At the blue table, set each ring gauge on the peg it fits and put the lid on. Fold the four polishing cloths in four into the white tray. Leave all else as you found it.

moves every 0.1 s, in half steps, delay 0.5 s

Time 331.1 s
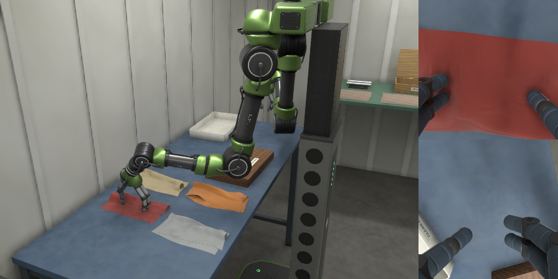C522 R574665758501600499574498433036t500473646i512526646m488526647e584659677 L421706576501600499410502544087t500553646i512449647m488448647e522658570

Lt500495500i500505500m500505500
Lt500495500i500505500m500505500
Lt500495500i500505500m500505500
Lt500495500i500505500m500505500
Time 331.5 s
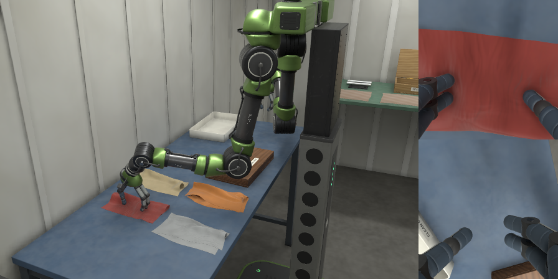C522 R574665758501600499574498433036t500473646i512526646m488526647e584659677 L421706576501600499410501544077t500548645i512454647m488453647e522658570

Lt500495500i500505500m500505500
Lt500495500i500505500m500505500
Lt500495500i500505500m500505500
Lt500495500i500505500m500505500
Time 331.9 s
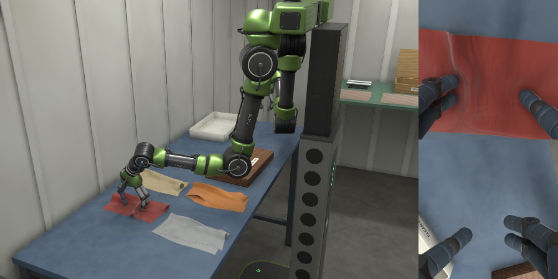C522 R574665758501600499574498433036t500473646i512526646m488526647e584659677 L421706576501600499410501544067t500544645i512460647m488458647e522658570

Lt500495500i500505500m500505500
Lt500495500i500505500m500505500
Lt500495500i500505500m500506500
Lt500495500i500506500m500506500
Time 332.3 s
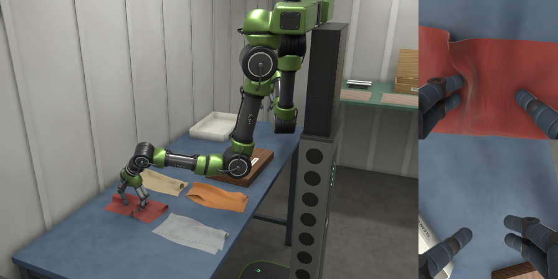C522 R574665758501600499574498433036t500473646i512526646m488526647e584659677 L421706576501600499410501544057t500539645i512465647m488463647e522658570

Lt500495500i500505500m500506500
Lt500495500i500505500m500506500
Lt500495500i500506500m500506500
Lt500495500i500506500m500506500
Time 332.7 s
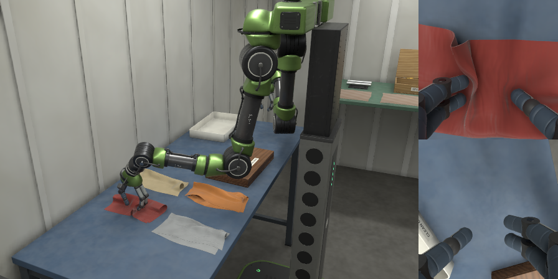C522 R574665758501600499574498433036t500473646i512526646m488526647e584659677 L421706576501600499410501544047t500534645i512471647m488468647e522658570

Lt500495500i500506500m500506500
Lt500495500i500506500m500506500
Lt500495500i500506500m500506500
Lt500495500i500506500m500506500
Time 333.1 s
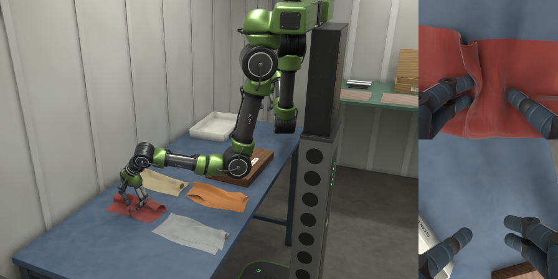C522 R574665758501600499574498433036t500473646i512526646m488526647e584659677 L421706576501600499410501544036t500529645i512476647m488475647e522658570

Lt500495500i500506500m500506500
Lt500495500i500506500m500506500
Lt500495500i500506499m500506499
Lt500495500i500506499m500507499
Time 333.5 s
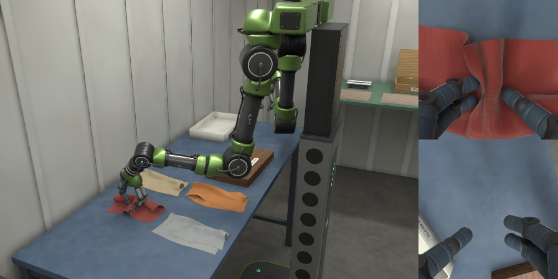C522 R574665758501600499574498433036t500473646i512526646m488526647e584659677 L421706576501600499410502544024t500524645i512483647m488481647e522658570

Lt500495500i500506500m500506500
Lt500495500m500505500
Lt500495500i500505500m500505500
Lt500495500i500506500m500506500
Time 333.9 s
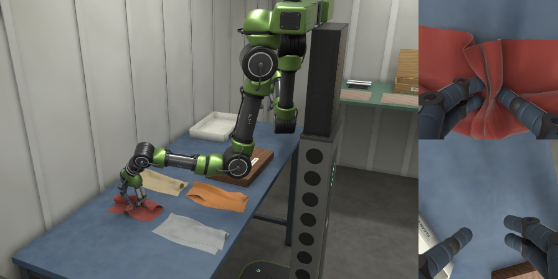C522 R574665758501600499574498433036t500473646i512526646m488526647e584659677 L421706576501600499410502544012t500518645i512490647m488488647e522658570

Lt500494499m500507499
Lt500494498i500505498m500505498
Lt500485493i500512494m500512494
Lt500477489i500517491m500517491
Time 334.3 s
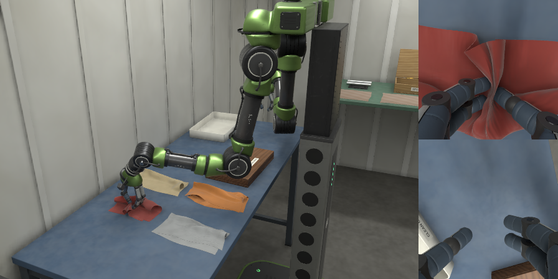C522 R574665758501600499574498433036t500473646i512526646m488526647e584659677 L421706576501600499410502544003t500514646i512495647m488493647e521658570

Lt500476487i500519490m500519490
Lt500477488
hold
hold
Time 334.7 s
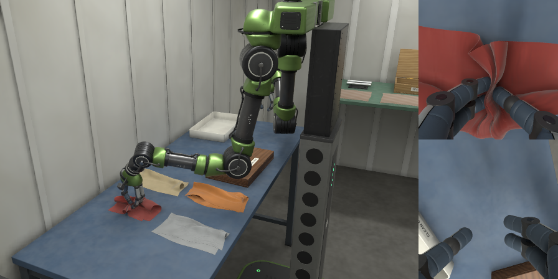C522 R574665758501600499574498433036t500473646i512526646m488526647e584659677 L421706576501600499410502544000t500513646i512497648m488495648e521658570

L500496498
L500490498
L500484498
L502480500
L502476500
L502476500
